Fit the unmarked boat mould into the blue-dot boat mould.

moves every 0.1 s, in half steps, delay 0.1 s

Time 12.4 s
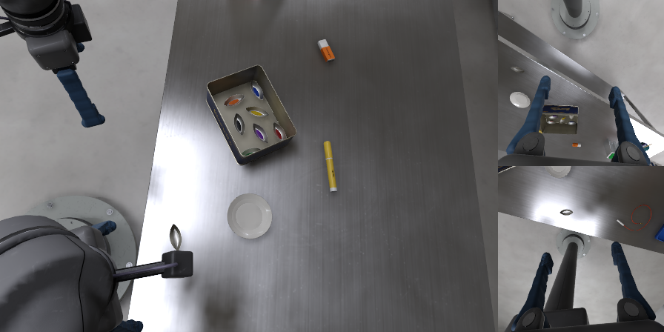C571 R474633245500600500534500406124e482583163 L452641321500600500465500594124e409587392

hold
L511502503498494499500
L526506510496486499500
L552512520490472497500
L579520528487460496500
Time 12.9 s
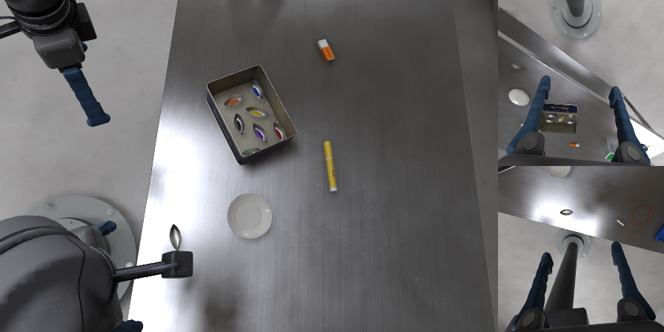C571 R474633245500600500534500406124e482583163 L454641322500600499461501592124e409587392

L604526538483448493500
L621530543481440492500
L630532548480434492500
L634532549478432489500
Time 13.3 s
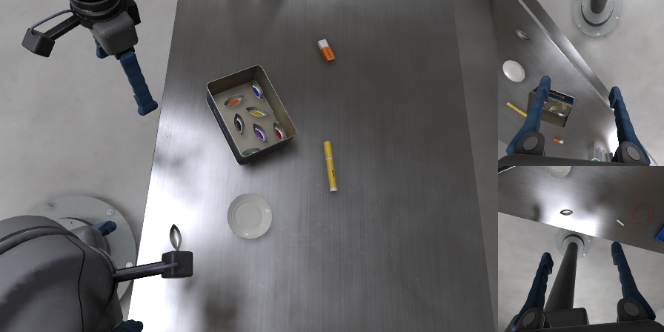C571 R474633245500600500534500406124e482583163 L471645327505599490437511577124e409593393

L637532550478430489500
L637532550478430489500e521558486
L639532553478430489500e527558479
L637532552478430489500
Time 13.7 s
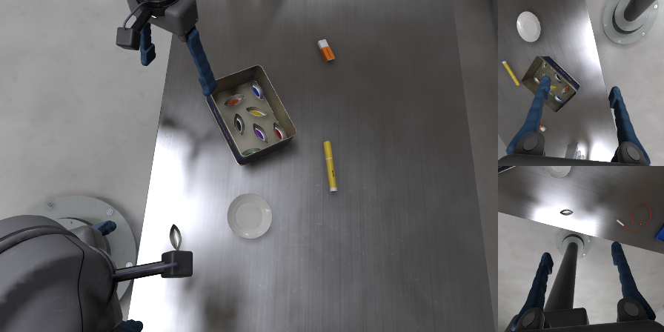C571 R474633245500600500534500406124e482583163 L493650335514597481413522545124e413601391

L637532552478430489500
L639532551479430487500
L639532551479430487500
L637532552478430489500
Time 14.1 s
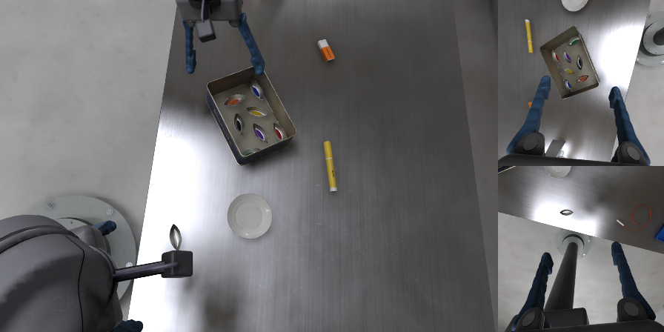C571 R474633245500600500534500406124e482583163 L515655344527594477404529506124e419609386

L629530550480434490500
L618526544482438490500
L598522536486450492500
L573516526490462493500
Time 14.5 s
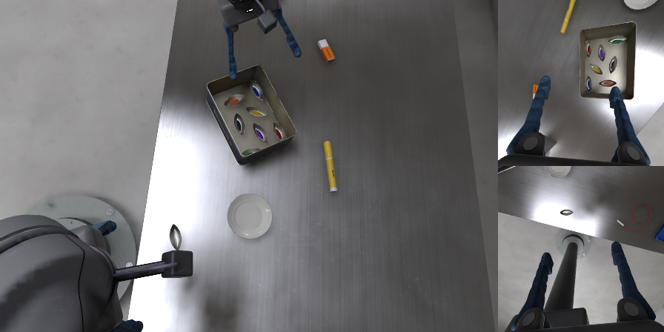C571 R474633245500600500534500406124e482583163 L535660351539590478410531469124e427613377

L547510516494476494500
L525504508
hold
L504500501
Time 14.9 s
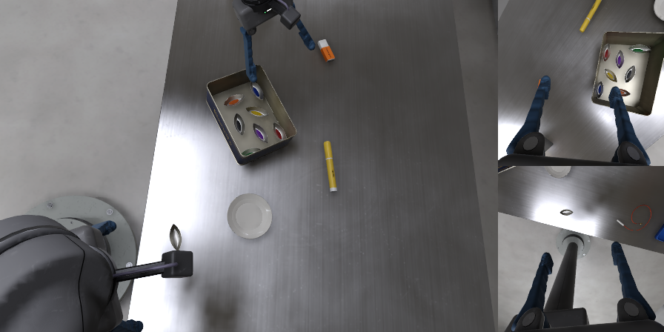C571 R474633245500600500534500406124e482583163 L543662354544588480416532455124e431614372

hold
hold
L515506505501498502500
L531516509
L540536512501498504500
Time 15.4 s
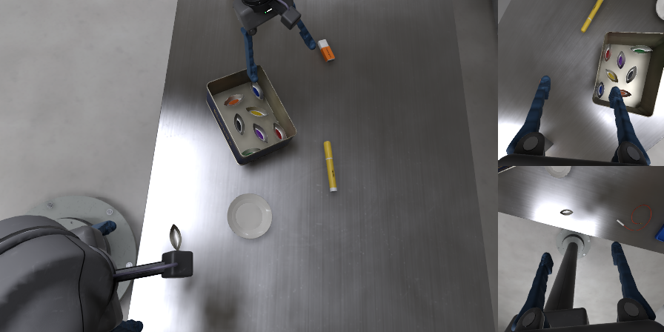C571 R474633245500600500534500406124e482583163 L543662355544588481417532455124e432614371

L538558514501498504500
L526578510
L513588504
L506584502
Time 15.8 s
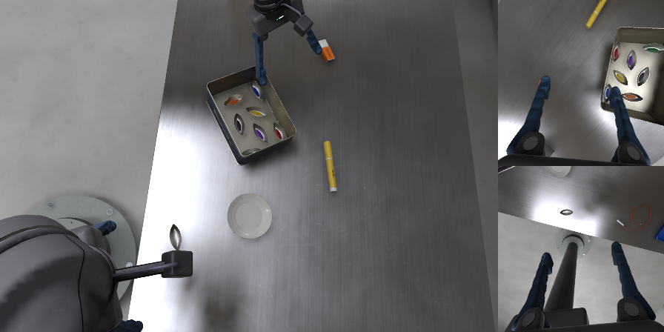C571 R474633245500600500534500406124e482583163 L549670357542589481416530454124e439614360

L501572502
L501554502
L500540500
L501524498
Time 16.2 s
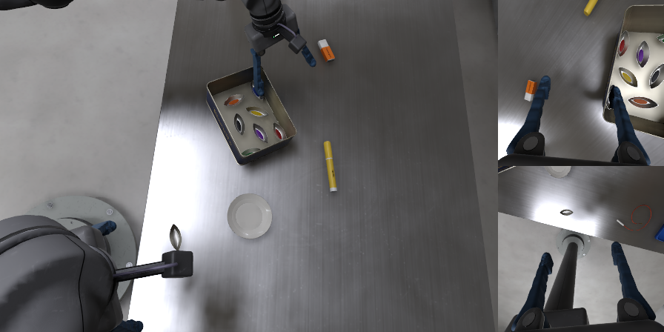C571 R474633245500600500534500406124e482583163 L550682357542589481416530454124e440619356

hold
hold
L500504500
hold
hold
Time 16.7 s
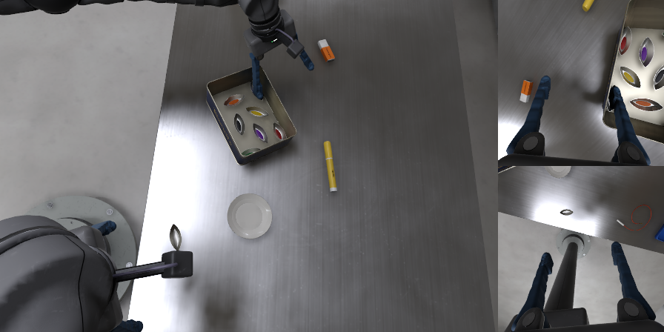C571 R474633245500600500534500406124e482583163 L550685357542589481416530454124e441620355

L491504495
L480504490
L469504484500502500500e460534555
L464504481
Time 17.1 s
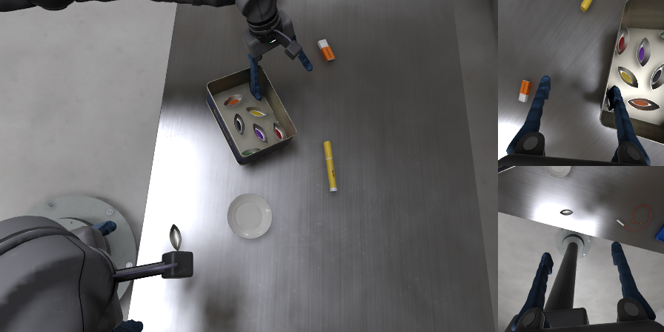C571 R474633245500600500534500406124e482583163 L548685356542589482416530454124e439621357

L465504479
L464504481
L466504481
L470504482
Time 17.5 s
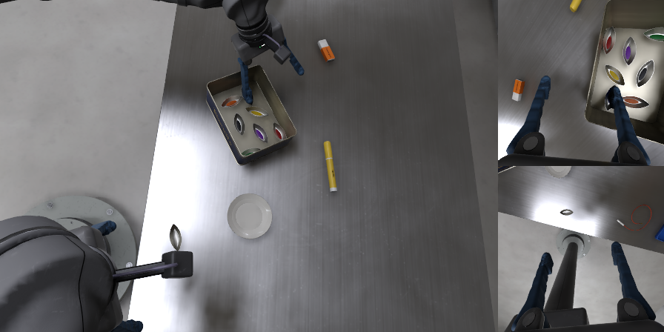C571 R474633245500600500534500406124e482583163 L543685353541589481416530455124e433625366

L479504487
hold
L502504501
L515504507500502500500
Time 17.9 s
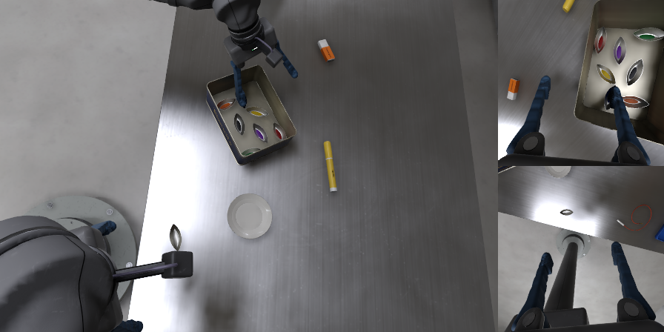C571 R474633245500600500534500406124e482583163 L540685351541589481416529455124e429627370

L524502509
L528502511502504499500
L529502509
L526500510
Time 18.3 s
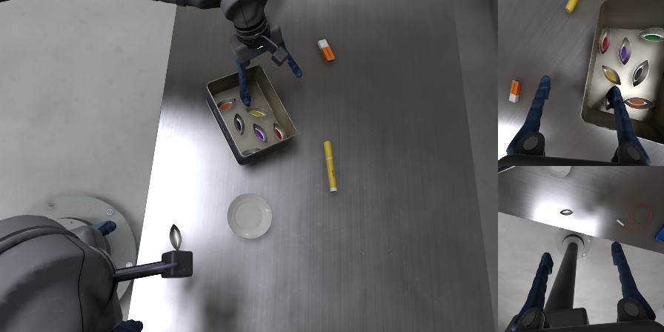C571 R474633245500600500534500406124e482583163 L543685352540589480415529456124e432625366

L519486506501502498500
L511466503
L506438502
L502416501
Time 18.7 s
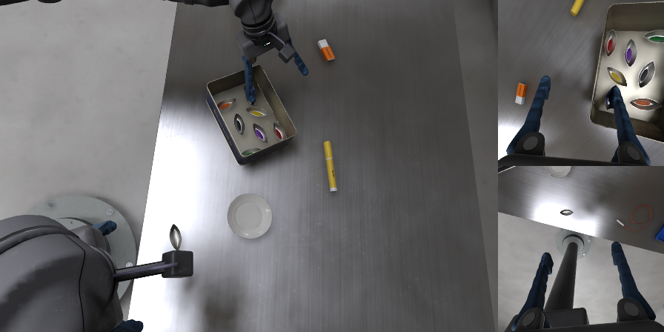C571 R474633245500600500534500406124e482583163 L546682353541589480415529457124e436623363

L496408499
L494408494
L486428490
L481452486
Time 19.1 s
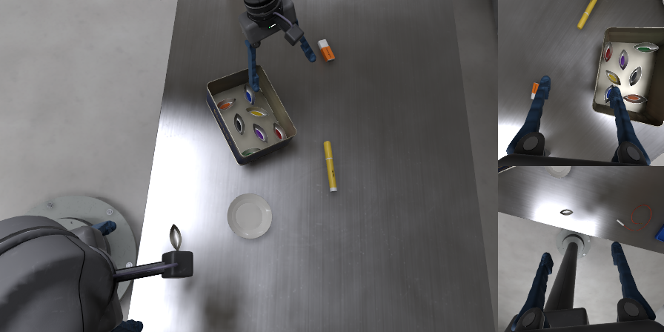C571 R474633245500600500534500406124e482583163 L545668353541589480415530457124e435616366

L485474487
hold
hold
L499500498
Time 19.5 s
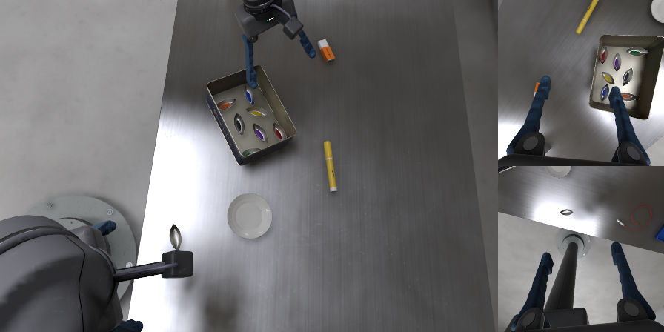C571 R474633245500600500534500406124e482583163 L543663351541589480415530457124e433614369

hold
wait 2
R501500482500506500500 L492502485499500502460
R504500459500514500500 L481502467501502504460
R508500427500526500500 L466502440500504506460e491514508
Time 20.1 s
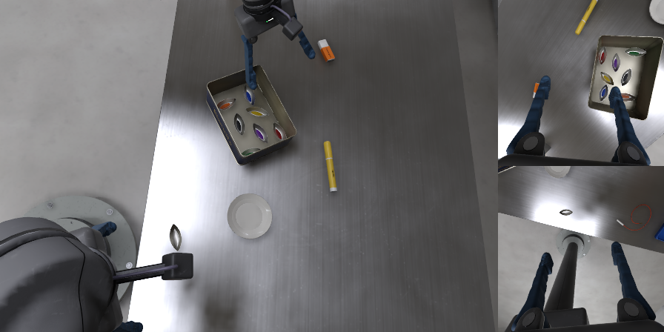C571 R475633244500600500533500406124e482583162 L542663350541589480415529457124e433614369

R509500402500534500500 L452504417502506509500
R511500382500542500500 L441506398501508511460
R510500369500546500500 L433506384500510513460
R510500371498546499500 L429506376500510515460
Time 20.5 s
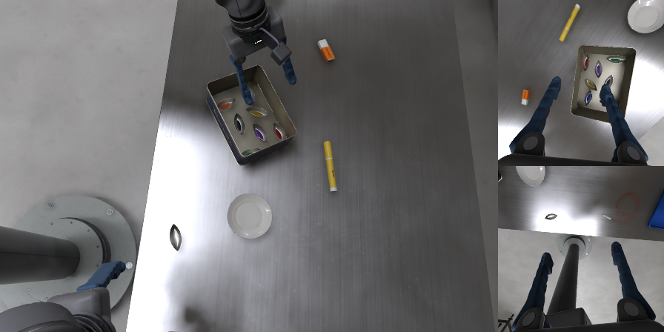C571 R476633228500600501514501401124e474586149 L535664336536591480412526460084e432616371

R508500383498542499500 L426506373502510515460
R508500406498532501500 L426506373502510515460
R506500431498524501500 L426506373502510515473
R504500459 L428506374500510515500e522506469
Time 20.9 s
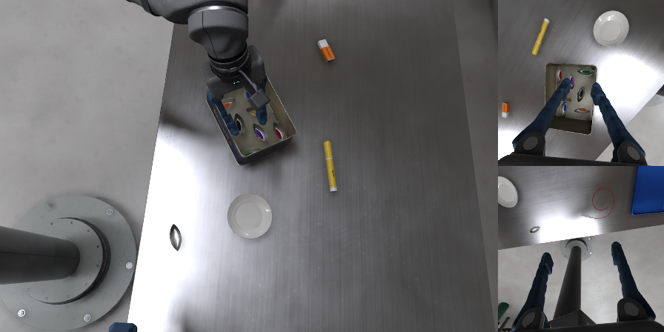C571 R478633210500600501492501400124e459590132 L523665316528594479408520465044e432617370

L427506375499510516500e524506461
R500500494498502499500 L426506373499510516500e528508456
L426508373499510516500
L426510373502512515500
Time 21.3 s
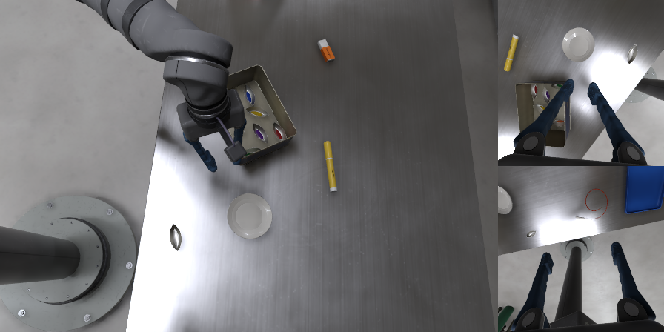C571 R478633206500600500488500401124e455591129 L511666295519596478405512470031e436617365

L427514375502512515500
L428518378501512517500
L432528385501512517500
L439540398
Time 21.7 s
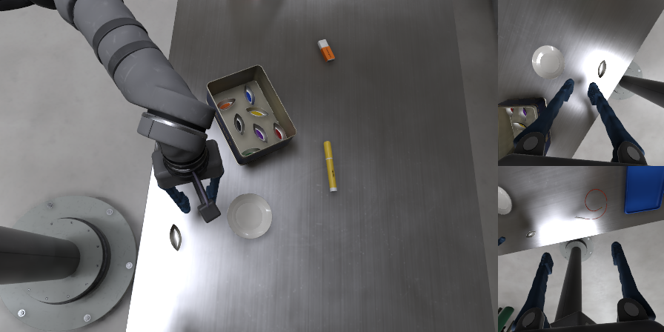C571 R478633206500600500488500401124e456591129 L500668275510597478403504476031e441618355

L451550414500506508500e512540447
L466552441499502504500
L481548465
L492534485
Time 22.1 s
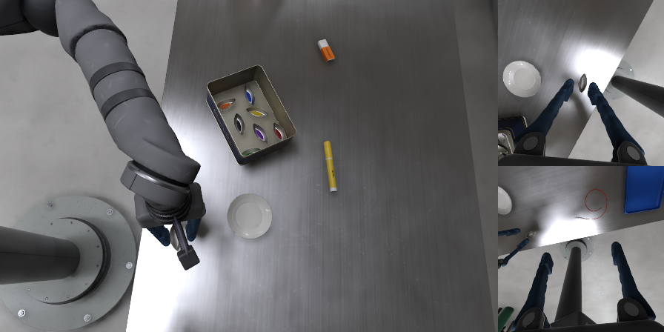C571 R478633206500600500488500401124e456591129 L492676262504597478402500479031e444623346

hold
hold
hold
hold
L498518501
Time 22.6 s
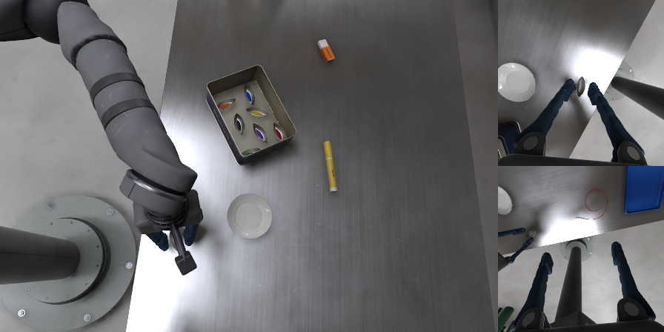C571 R478633206500600500488500401124e456591129 L491679261504597478402500479031e443626345

L496536501
L496550501500498500500
L496552501
L496548501
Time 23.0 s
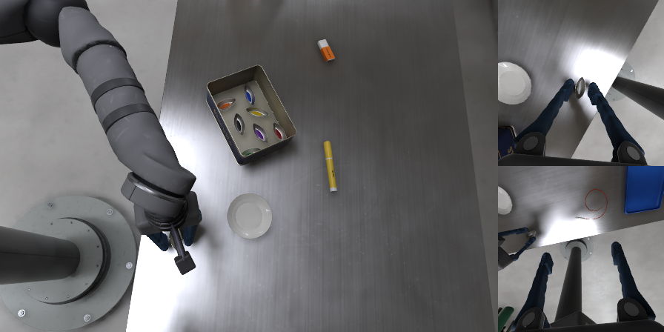C571 R478633206500600500488500401124e456591129 L491685261504597478402500479031e442628345

L498540499
L500528500
hold
hold
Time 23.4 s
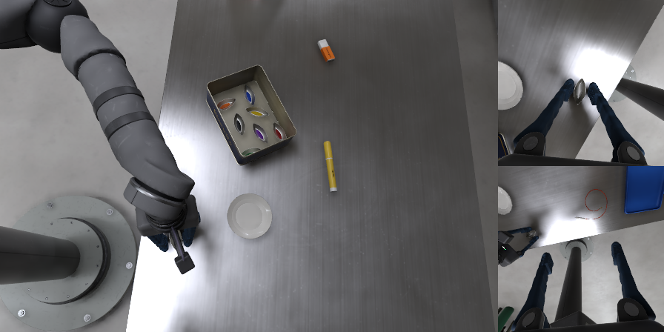C571 R478633206500600500488500401124e456591129 L490691261504597478402499478031e441632345

L500502500
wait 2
L500498500
L500496500
hold
L500496500
hold
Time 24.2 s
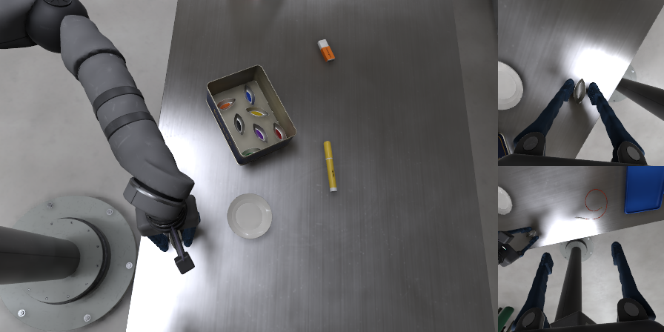C571 R478633206500600500488500401124e456591129 L490690261505597478402500478031e441632345

hold
hold
L500500500500500500493
hold
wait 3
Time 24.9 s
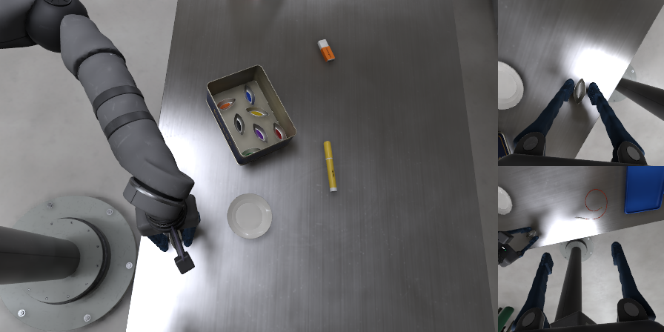C571 R478633206500600500488500401124e456591129 L490690261505597478402500478028e441632345

hold
L500500500500500500497
hold
L500500500500500500496
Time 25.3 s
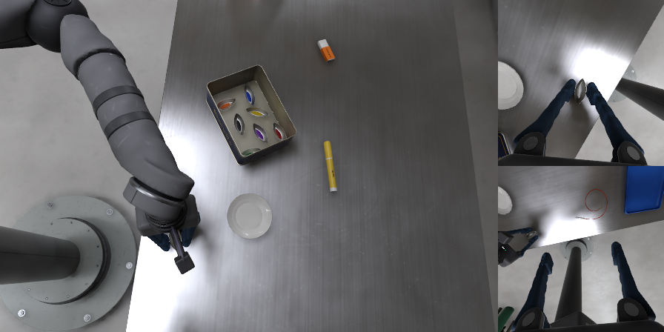C571 R478633206500600500488500401124e456591129 L490690261505597478402500478024e441632345

L500500500500500500509
hold
hold
hold
hold
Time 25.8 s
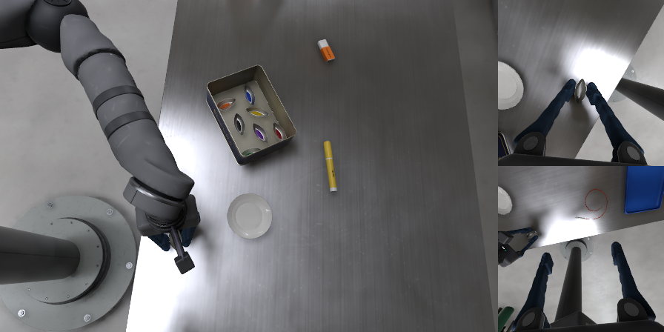C571 R478633206500600500488500401124e456591129 L490690261505597478402500478024e441632345

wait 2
L500482500
L501462504
L504434514e506466514
L508416530e505454525
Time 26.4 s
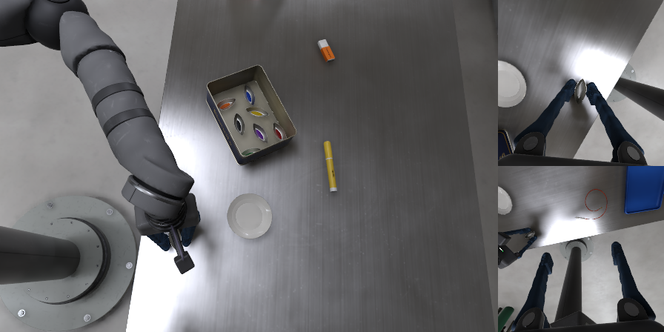C571 R478633206500600500488500401124e456591129 L490687261505597478402500478025e441630345

L514412557500500500500e500450540
L522418580501498498500
L527436604501496496500
L531452618501494496500
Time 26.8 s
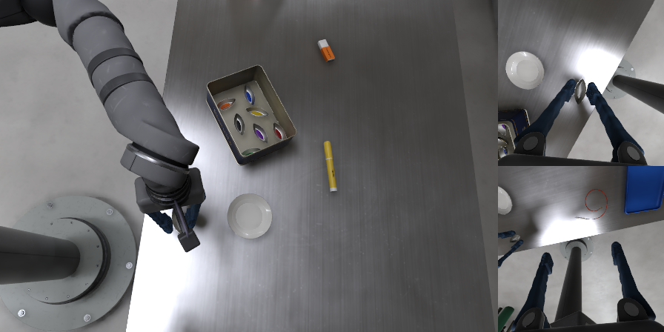C571 R478633206500600500488500401124e456591129 L493673270506597478403501478025e442623351

L534470629501494496500
L535484634502494494500
L536494636
L535500638504494495500e457494564
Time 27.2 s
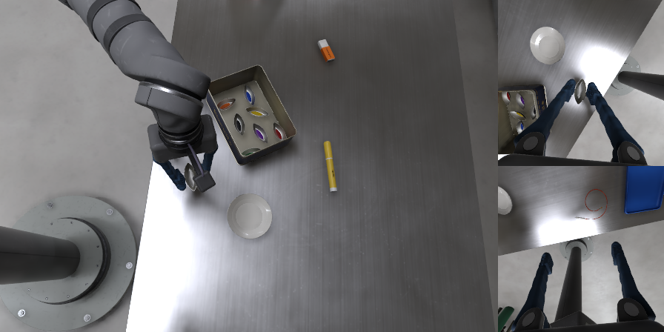C571 R478633206500600500488500401124e455591129 L498668291509597479403504475025e436618364

L535502638504494495500
L535504638504494495500
L534504636504494495500
L535504634502496494500
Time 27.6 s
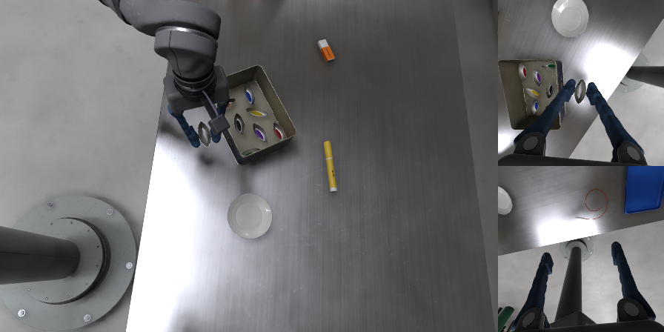C571 R478633206500600500488500401124e455591129 L504669313513597480404507472025e429617374

L532504623502496494500
L529502611501496496500
L523502584503496497500
L515500561
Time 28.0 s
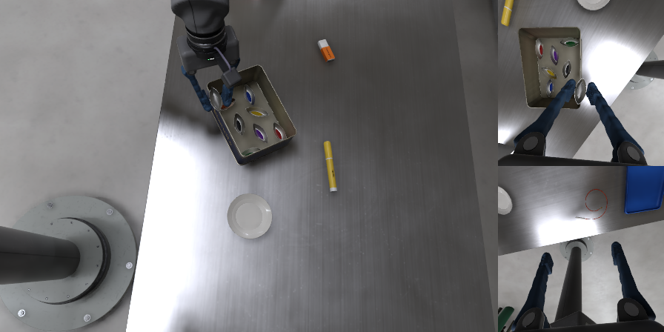C571 R478633206500600500488500401124e456591129 L509669333515597481405509470025e424615380

L508502536
hold
hold
hold
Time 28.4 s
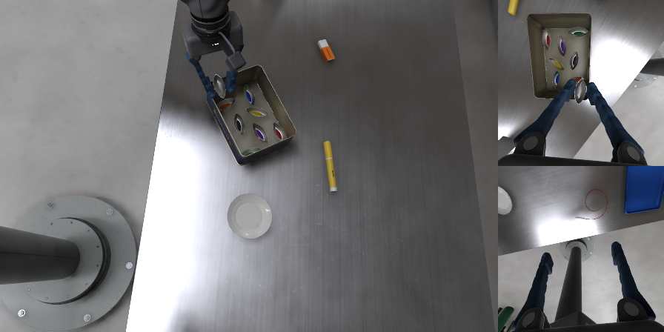C571 R478633206500600500488500401124e456591129 L511669339516597482405510469025e423614381

hold
L517500505
L538502512498500499500
L564502522
L579506528
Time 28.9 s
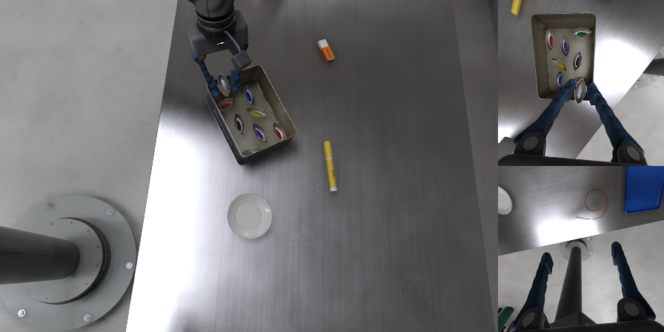C571 R478633206500600500488500401124e456591129 L514669340516597482405510469025e424614380

L585516530
L579530528
L556556521
L530576511
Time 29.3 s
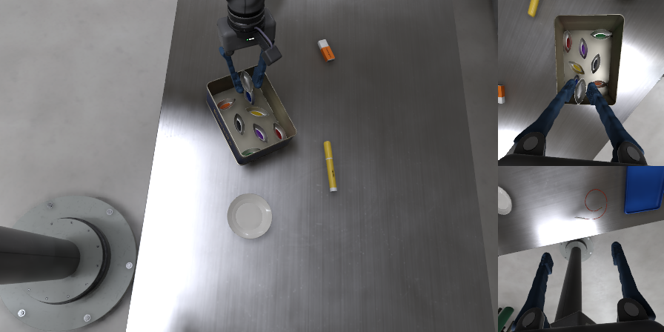C571 R478633206500600500488500401124e456591129 L527672345516597480405509469025e433612370

L511580505e504548480
L504570501
L500554500
L500542500
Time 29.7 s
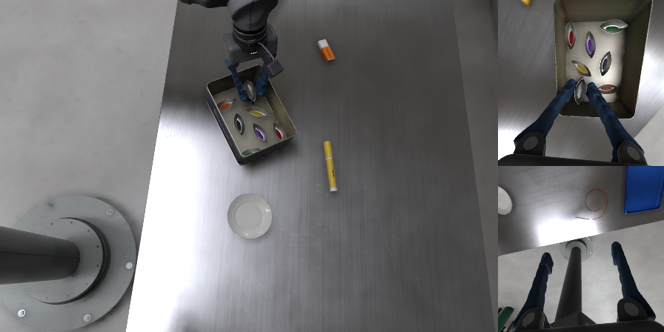C571 R478633206500600500488500401124e456591129 L529684346516597481405510469025e436618365

hold
L500514500
hold
hold
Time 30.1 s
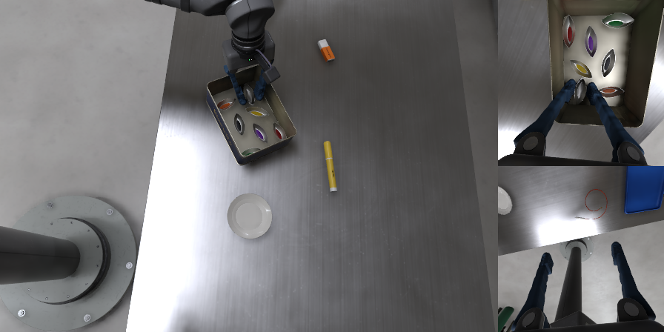C571 R478633206500600500488500401124e456591129 L529688346516597481406510469025e435621364

hold
hold
L500500500500500500510
L500500500500500500504
hold
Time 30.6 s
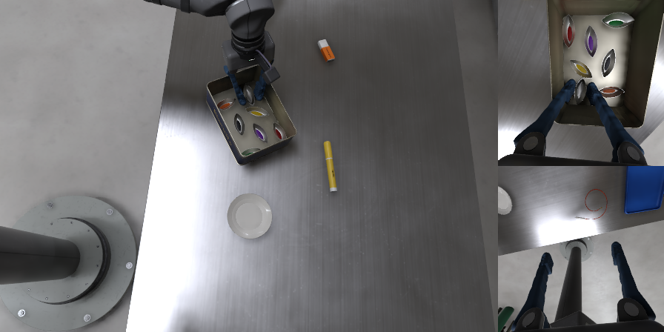C571 R478633206500600500488500401124e456591129 L529689346516597481406510469025e435621364

hold
hold
hold
hold
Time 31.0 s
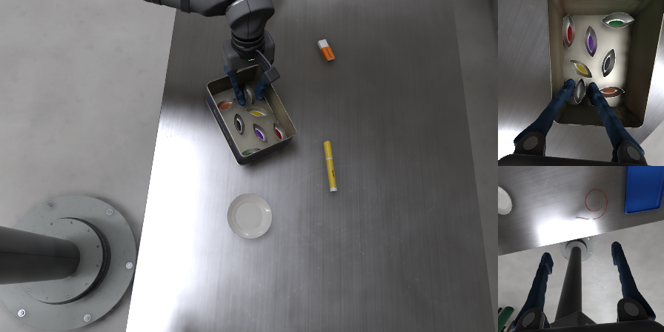C571 R478633206500600500488500401124e456591129 L529689346517597481406510469029e435621364

hold
L500484500
L500464500
L500438500
L500418500
